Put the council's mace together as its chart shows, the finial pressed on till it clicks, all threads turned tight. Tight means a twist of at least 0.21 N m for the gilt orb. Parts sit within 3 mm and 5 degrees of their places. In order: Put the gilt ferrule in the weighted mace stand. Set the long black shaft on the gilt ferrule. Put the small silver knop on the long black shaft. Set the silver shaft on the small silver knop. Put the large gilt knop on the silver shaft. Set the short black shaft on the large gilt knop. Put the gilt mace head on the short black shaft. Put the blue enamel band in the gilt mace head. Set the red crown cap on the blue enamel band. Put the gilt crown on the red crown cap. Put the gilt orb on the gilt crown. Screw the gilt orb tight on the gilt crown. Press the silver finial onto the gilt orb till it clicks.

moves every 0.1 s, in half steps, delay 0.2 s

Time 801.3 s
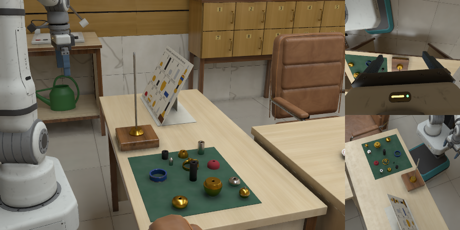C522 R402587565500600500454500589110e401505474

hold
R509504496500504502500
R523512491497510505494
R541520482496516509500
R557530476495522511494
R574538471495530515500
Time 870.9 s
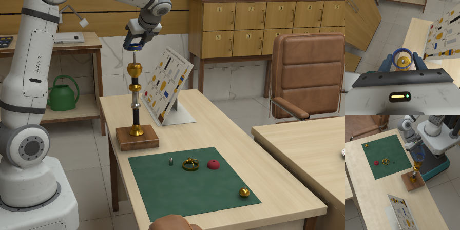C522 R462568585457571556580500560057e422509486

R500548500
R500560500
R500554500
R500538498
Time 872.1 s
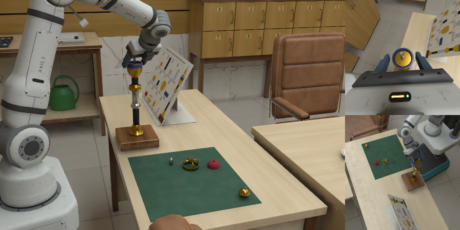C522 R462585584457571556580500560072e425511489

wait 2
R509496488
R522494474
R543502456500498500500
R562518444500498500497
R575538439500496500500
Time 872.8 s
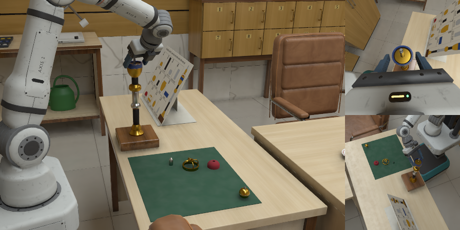C522 R464584582457571556580500560072e426511488

R577550439500496500500
R576562445500494500500
R575568447500494500500
R574572451498494500500
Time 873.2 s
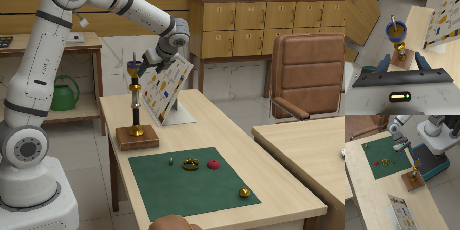C522 R478591570456570556578500562069e434513488

R572572454498496500496
R569574456500496500500
R569578456500494500495
R571580458500494500500
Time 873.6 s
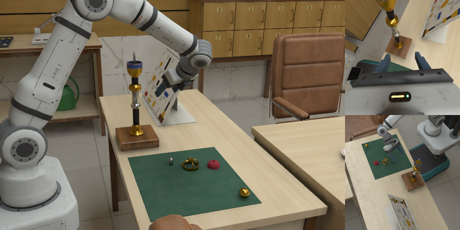C522 R494605559454571553576500565069e448520490

R571580458498494498500
R569578458498496498500
R569576458500496500497
R569578458500496500500
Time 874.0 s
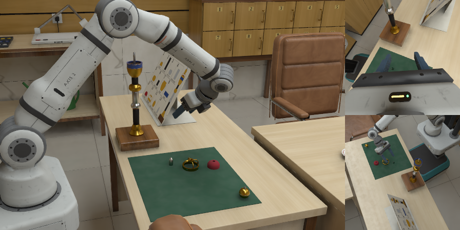C522 R509622550451570552573500569064e464531490

R571580458500494500500
R566574461500494500500
R561568464500496500500
R545552471
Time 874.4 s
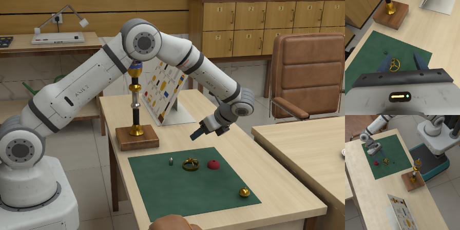C522 R523639542449570550570500571061e479546489

R529534482500498498497
R512514492498498498497
hold
hold
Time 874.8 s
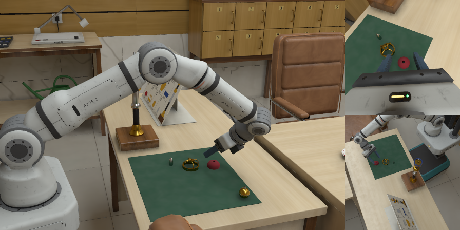C522 R533650536448570549568500573061e487559487

R500500500
R500500500
hold
hold
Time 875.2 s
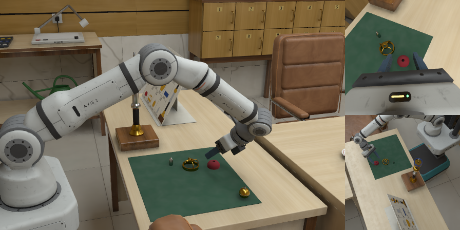C522 R534651535448571548568500573058e488559487

hold
R500506500
R500514500
R498526500
R498532500
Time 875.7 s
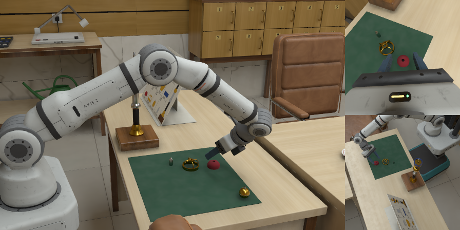C522 R534652535448571548568500573058e488560487

R498532500
R500524500500500500475
R500512500
R500506500
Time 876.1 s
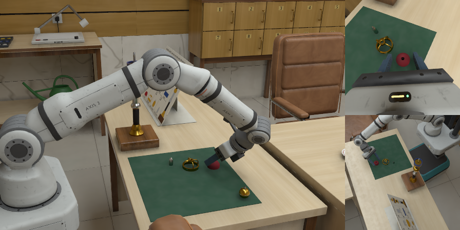C522 R534658535448571548568500573058e489563488

hold
hold
hold
hold
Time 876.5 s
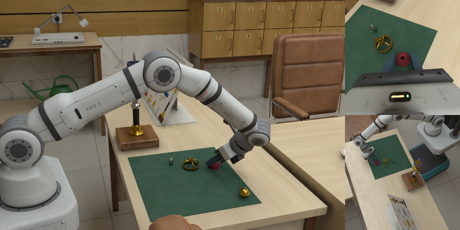C522 R534659535448571548568500573041e490564488

hold
R498486502500500500490
R495468503
R483440511500502500500
R471420518
R459408526500502500500
R452406532500504500500
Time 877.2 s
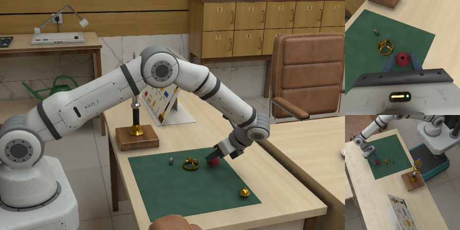C522 R532653536448571548568500573040e487559488

R447408537
R443410536502504500500
R440412538
R440414540500504500500
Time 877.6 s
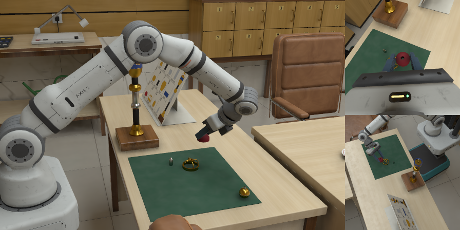C522 R523633543450571549570500571040e476543489

R439414542500504502500
R439416542500504502500
R438416539500504500500
R438416541500504500500
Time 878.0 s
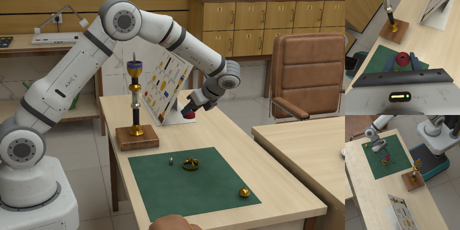C522 R510615551451571551572500569040e463530490

R438416541502504500500
R438418541502504500500
R438418541500504500500
R436418541500506500500
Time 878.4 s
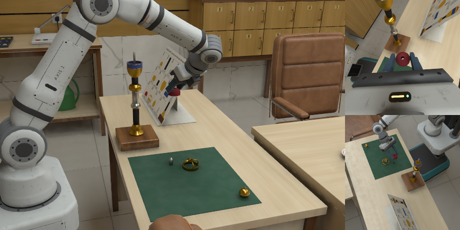C522 R497598560453571552574500567040e448520489

R435420543
R433420544502504500500
R432424546500504502500
R432428546500506502500
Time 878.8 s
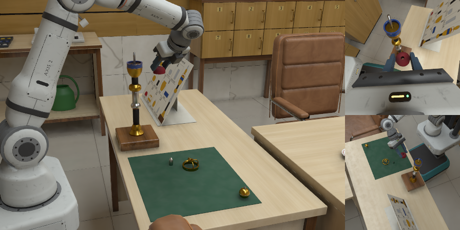C522 R484581569455571554577500564040e435513487

R430444548500506500500
R432462548
R451490538502502500500
R474510525
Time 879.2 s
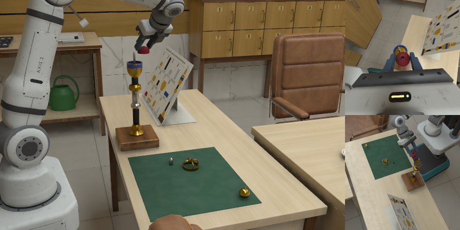C522 R469566579457571556579500561040e425510486

R492514510
hold
hold
hold
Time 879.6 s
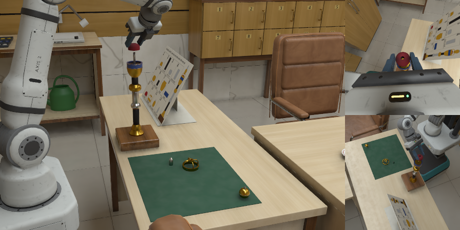C522 R462566584457571556580500561040e422509486

R500508498
R500516498
R500522500
R500526500
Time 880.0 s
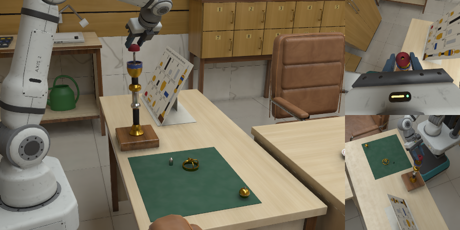C522 R462567584457570557580500561040e422509486

R500534500
R500540500
R500540500
R500536500500500500517
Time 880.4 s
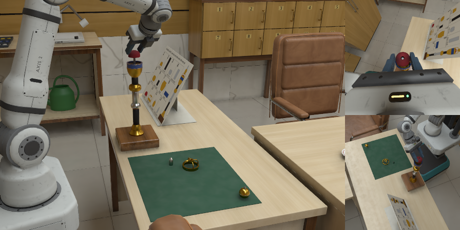C522 R462574584457570556580500561040e423510487

R500522500
R500510500
hold
hold
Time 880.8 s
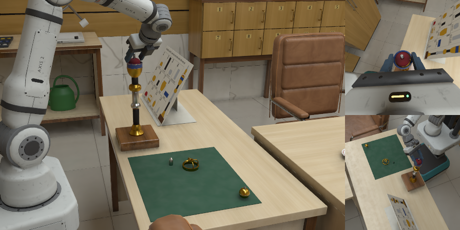C522 R462580584457570557580500561054e424510488

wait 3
R509496488
R521496472
R541508452500502500500
R557526437500504500503
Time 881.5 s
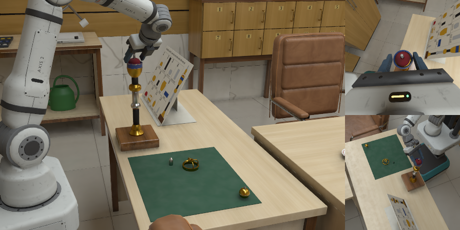C522 R463580584457570556580500561057e424510488

R564548432500506500500
R564564434498506500500
R562574440498506500500
R562580442500506500504
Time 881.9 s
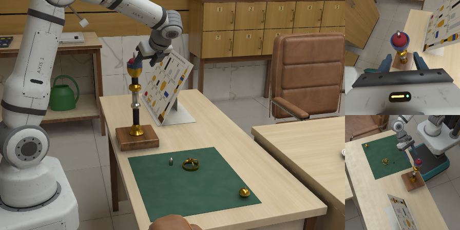C522 R473585572458570558581500559060e428511485

R559584446500506500500
R555588447498506500500
R554588451498506500500
R554590451500506500504
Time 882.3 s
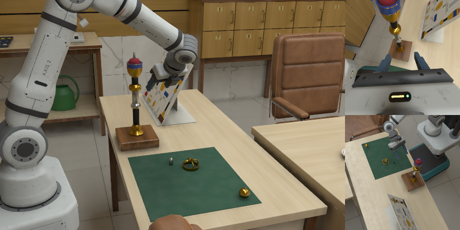C522 R486601559461570559584500555064e438514485

R554590452500506498500
R554590452500506498500
R554590452498506500500
R554590452498506500504
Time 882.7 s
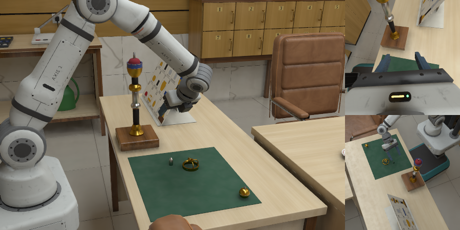C522 R498620549463570561586500551068e452521486

R551588454500506500500
R546580457500506500500
R536560467
R523538480498504498500
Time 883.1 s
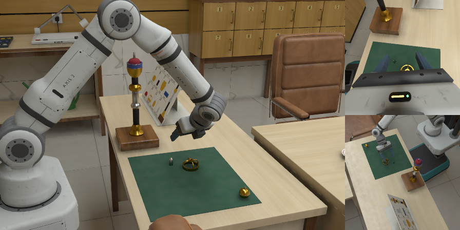C522 R509639539466570562588500548072e466531484

R510518490
hold
R500500500500500500500
hold
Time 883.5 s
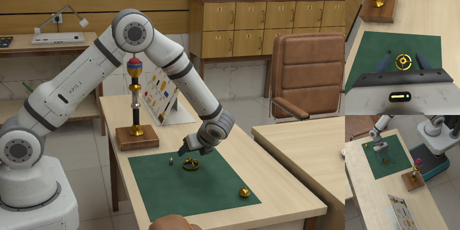C522 R514649534468571563589500545072e473537482

hold
R500508500
R498520500
R498538500
R500548500
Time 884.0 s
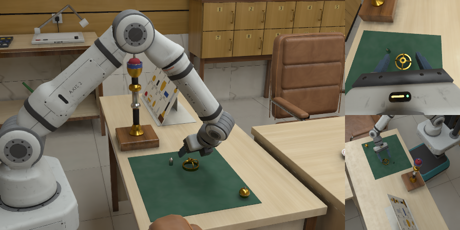C522 R514650534468571563589500545072e473537483

R500544500
R500534500500500500475
R500518500
R500508500
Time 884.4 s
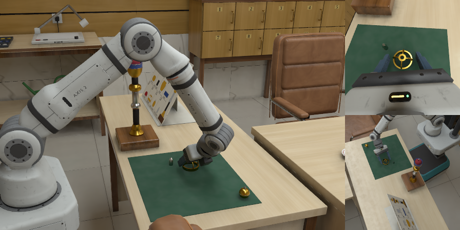C522 R514659534468571563589500545072e477543484

hold
hold
hold
hold
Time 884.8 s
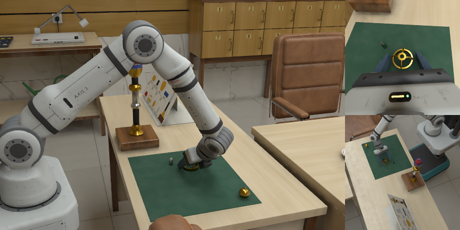C522 R514661534468571563589500545072e479544484

hold
hold
R500484502
R497466503
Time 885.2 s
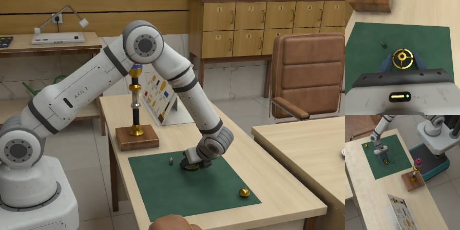C522 R514661534468571563589500545056e479544484

R488436510500498500500
R478412518
R469398528500496500500
R464396535
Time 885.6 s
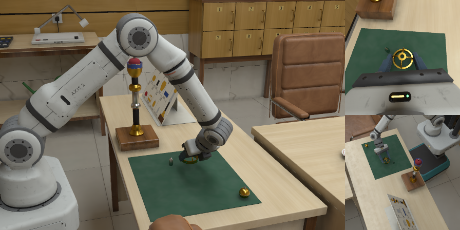C522 R513651536467571563589500546056e475540484

R461398538500496500500
R456400539500496500500
R454402541502494500500
R454404543
